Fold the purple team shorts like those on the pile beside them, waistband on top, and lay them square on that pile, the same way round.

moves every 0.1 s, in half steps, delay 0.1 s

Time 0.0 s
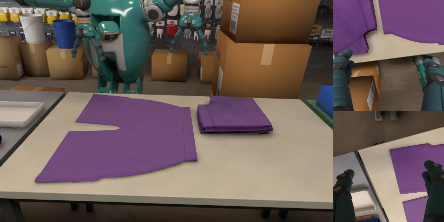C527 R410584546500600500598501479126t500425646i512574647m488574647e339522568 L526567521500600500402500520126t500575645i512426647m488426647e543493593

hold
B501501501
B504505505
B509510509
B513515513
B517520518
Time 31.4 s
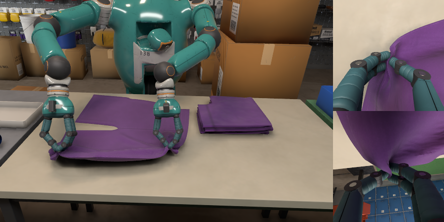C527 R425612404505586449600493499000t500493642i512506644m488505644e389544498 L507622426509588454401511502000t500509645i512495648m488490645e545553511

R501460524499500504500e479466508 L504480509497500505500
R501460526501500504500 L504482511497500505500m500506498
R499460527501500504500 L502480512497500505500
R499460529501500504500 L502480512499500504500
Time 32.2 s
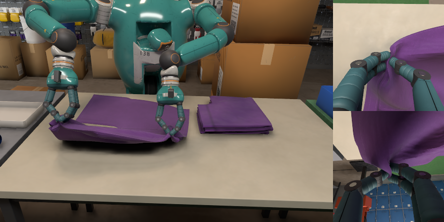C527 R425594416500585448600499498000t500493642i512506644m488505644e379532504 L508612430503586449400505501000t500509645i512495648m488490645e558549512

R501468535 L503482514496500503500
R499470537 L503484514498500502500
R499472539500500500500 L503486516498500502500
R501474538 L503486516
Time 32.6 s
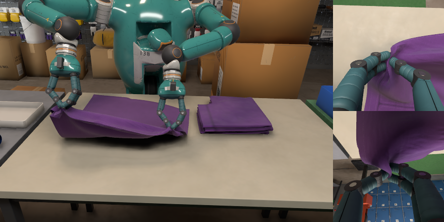C527 R425587423499585448600500498000t500493642i512506644m488505644e375527508 L508608434502585447400503501000t500509645i512495648m488490645e564547513

R501474538 L502486518498500500500
R501476536 L503486516496500501500
R499478537500500500500 L503488516
R499480535 L501490516498500502500
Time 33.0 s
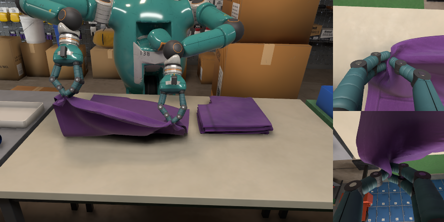C527 R425581432499585447600500498000t500493642i512506644m488505644e370524512 L509605437501584445400502501000t500509645i512495648m488490645e568545514

R501482535e487482517 L501488516
R500484533e489482516 L503490514498500500500
R499486529 L502492512498500500500
R501488526 L502494512498500500500
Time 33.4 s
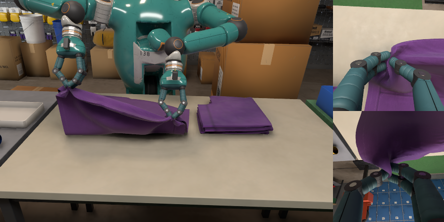C527 R425577439499585447600500498000t500493642i512506644m488505644e367520516 L509602441500583444400501501000t500509645i512495648m488490645e571544515

R500492522500500500500 L502496510
R500492518 L502494508
hold
R498498502 L500500502
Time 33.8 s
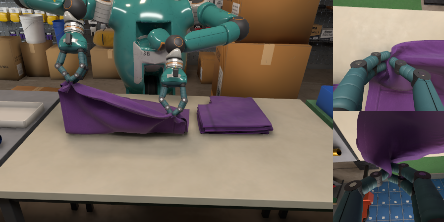C527 R425574444499585447600500498000t500493642i512506644m488505644e365519519 L509601443499582443400500502000t500509645i512495648m488490645e573543516

hold
hold
Lt500483492i500516493m500507497
Lt500480490i500519491m500510496
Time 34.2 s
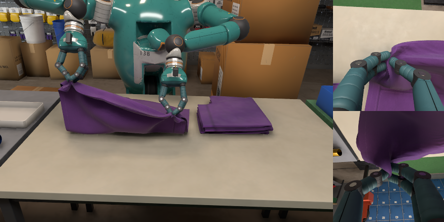C527 R425574445499585447600500498000t500493642i512506644m488505644e365519519 L509601443499582443400500502000t500509645i512495648m488490645e573543516

Lt500477487i500521489m500512494
Lt500474485i500524487m500515493
Lt500472482i500526485m500517492
Lt500469479i500528483m500518490
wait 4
R501500504 L500500502498500500500
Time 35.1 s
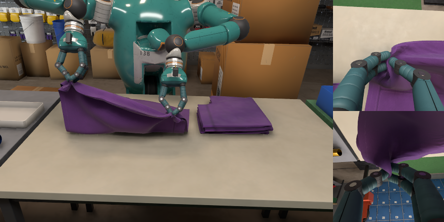C527 R425574445499585447600500498000t500493642i512506644m488505644e365519519 L509601443499582443400500502000t500508645i512495648m488492644e573543516

R503502506498500500500 L499500504496500501500
R504504507 L497502505494500501500t500474484i500525486m500514493
R504504507498500500500 L495502505492500502500t500479489i500520490m500509496
R504504509498500500500 L495502507492500500500t500485493i500516493m500505498
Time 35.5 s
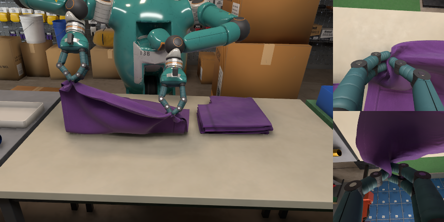C527 R426575446499584446600500498000t500493642i512506644m488505644e365519519 L509601444499580440400500502000t500508645i512495648m488492645e573544516

R504506509496498501500 L495502507494500499500
R504504507 L497502505496500501500
R503504506 L499502504496500501500t500484492
L498500502
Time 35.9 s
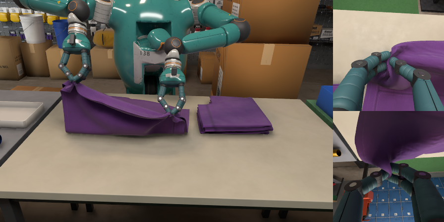C527 R427576447499583444600500499000t500493642i512506644m488505644e364519520 L508601445499577437400500501000t500509646i512496648m488491645e574545516

R500500502
hold
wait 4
R498500500
hold
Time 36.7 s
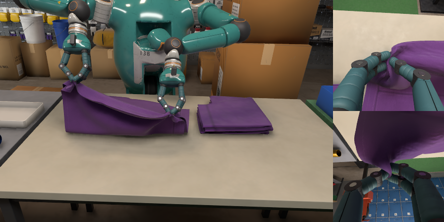C527 R427576448499583444600500499000t500493642i512506644m488505644e364519520 L508601445499577436400500502000t500509646i512496648m488491645e574545517

hold
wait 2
B497500500
B487502500
B473505500
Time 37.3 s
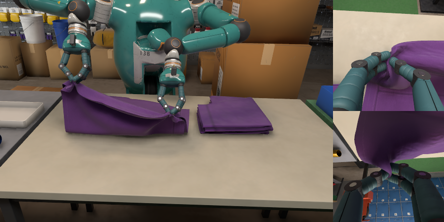C527 R427576448499583444600500499000t500493642i512506644m488505644e364519520 L508601445499577436400500502000t500509646i512496648m488491645e574545517

R500494508 B460507500
B450508500
B444509500
B443510500
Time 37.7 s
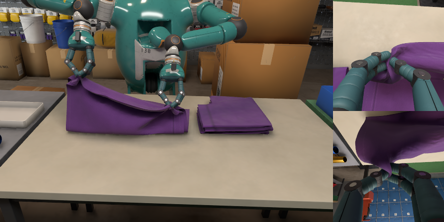C527 R427576464499583444600500499000t500493642i512506644m488505644e364519536 L508601461499577436400500502000t500509646i512496648m488491645e574545533

B447509500
B455508500
B467506500
B481503500
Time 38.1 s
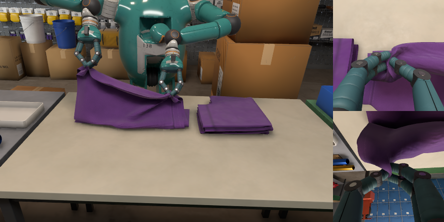C527 R427575489499583444600500499000t500493642i512506644m488505644e364519560 L508601486499577436400500502000t500509646i512496648m488491645e574545557

hold
hold
hold
hold
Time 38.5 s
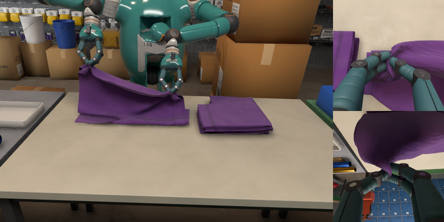C527 R427576493499583444600500499000t500493642i512506644m488505644e364519565 L508601490499577436400500502000t500509646i512496648m488491645e574545562

hold
hold
L500502500
hold
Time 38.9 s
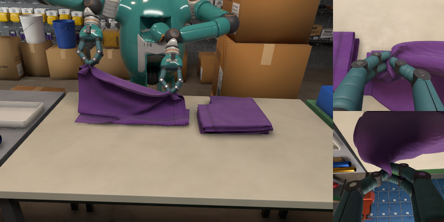C527 R427576493499583444600500499000t500493642i512506644m488505644e364519565 L508601490499577436400500502000t500509646i512496648m488491645e574545562

hold
hold
hold
hold
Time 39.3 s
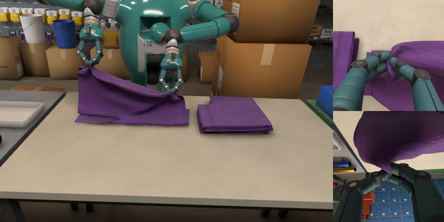C527 R427576493499583444600500499000t500493642i512506644m488505644e364519565 L508601490499577436400500502000t500509646i512496648m488491645e574545562

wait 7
R500500498 L500500498 B499500500
R499500494 L499500494 B497500500
R500500490 L500500490 B495501500
R500498488 L500498488 B494502500
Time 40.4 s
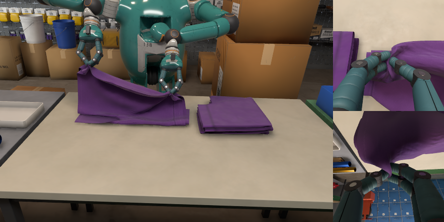C527 R426576493499583444600500499000t500493642i512506644m488505644e364519565 L508602490499577436400500502000t500509646i512496648m488491645e574545562

R501498484 L501498484 B492502500
R500500480 L500500480 B490502500
R500500478 L500500478 B489502500
R500498478 L497498476 B488502500
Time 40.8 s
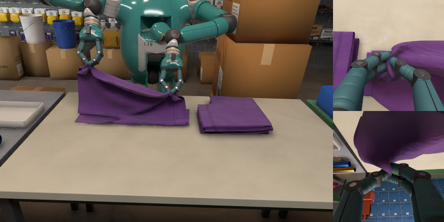C527 R427576492499583444600500499000t500493642i512506644m488505644e366520567 L508602490499577436400500502000t500509646i512496648m488491645e572545565

R501498473 L499498474 B487502500
R501500471 L501500471 B486502500
R500500469 L500498469 B485503500
R498498470 L498498470 B484503500
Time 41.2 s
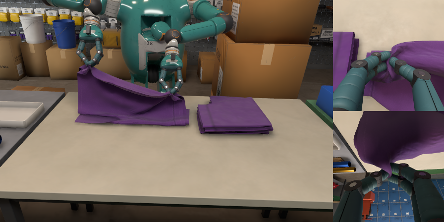C527 R427576492499583444600500499000t500493642i512506644m488505644e368521570 L508602490499577436400500502000t500509646i512496648m488491645e569545570

R500498469 L500498469 B484503500
R500498467 L500500467 B485503500
R498500468 L500500467 B485503500
R500500469 L500500467 B485503500
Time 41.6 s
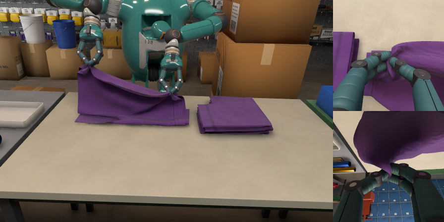C527 R427576492499583444600500499000t500493642i512506644m488505644e371522574 L508601490499577436400500502000t500509646i512496648m488491645e565546575

R501500471 L499498472 B485502500
R499498474 L499498474 B486502500
R497500474 L499500474 B488502500
R499500476 L499500476 B489502500
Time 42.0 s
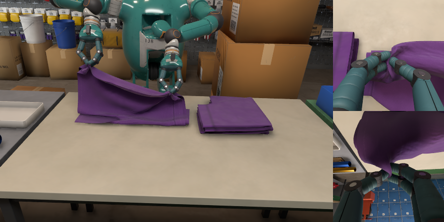C527 R426576493499583444600500499000t500493642i512506644m488505644e374524578 L508601490499577436400500502000t500509646i512496648m488491645e560546580

R502500479 L500500480 B490502500
R501500484 L501500484 B491502500
R500500488 L500500488 B493501500
R498500490 L500500490 B495501500
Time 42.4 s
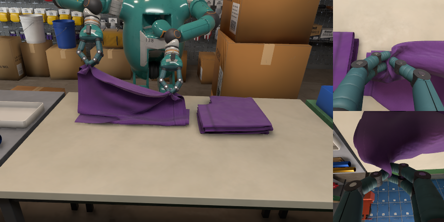C527 R427576493499583444600500499000t500493642i512506644m488505644e377524580 L508601490499577436400500502000t500509646i512496648m488491645e556546584

R498500492 L498500492 B497501500
hold
R502500498
hold
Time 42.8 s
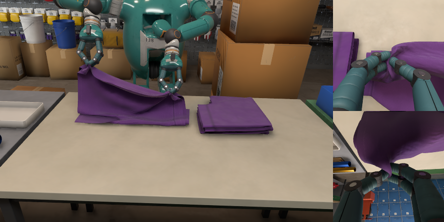C527 R427576493499583444600500499000t500493642i512506644m488505644e378525581 L508601490499577436400500502000t500509646i512496648m488491645e554546586

hold
hold
hold
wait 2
R499502506498500500500 L500502502
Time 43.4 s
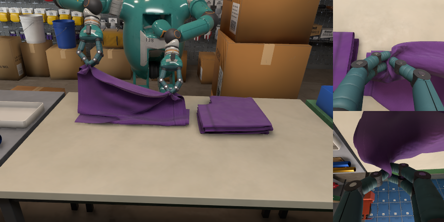C527 R427576492499583444600500499000t500493642i512506644m488505644e378525581 L508601490499577436400500502000t500509646i512496648m488491645e554546586

R500504512496500501500 L500504502498500500500
R501508514494500499500 L501504504496500501500
R499508516492500500500 L499506506496500501500
R498510521492500500500 L501506506496500499500
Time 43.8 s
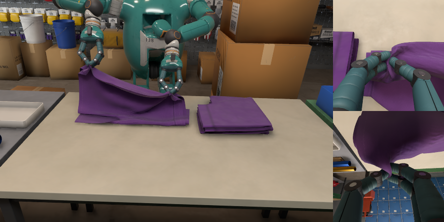C527 R427577495499581441600500499000t500493642i512506644m488505644e376525582 L508602491499576435400500502000t500509646i512496648m488491645e555546586

R498512523490500500500 L501506506494500499500
R500514522490500500500 L501508506494500501500
R501516524490500500500 L501510506494500501500
R501516526488500500500 L502510508494500499500
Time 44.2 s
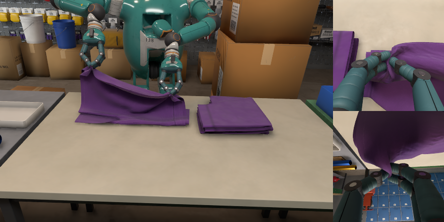C527 R427580500499576435600500499000t500493642i512506644m488505644e372526586 L508604492499573432400500502000t500509646i512496648m488491645e558548586

R499518529488500500500 L502510508494500499500
R497520527488502500500 L502510508494500501500
R499522527486502501500 L502512508494500501500
R501522528486500501500 L502514508492500500500
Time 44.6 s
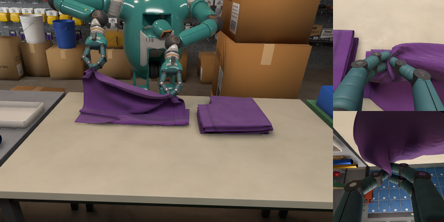C527 R427584505499569428600500498000t500493642i512506644m488505644e368528589 L508606493498570428400500502000t500509646i512496648m488491645e561550587

R499524529485500499500 L502512508492500500500
R499526527485500499500 L502512510492500500500
R499526527486500501500 L502514510494500499500
R499528527486500501500 L502514510494500499500
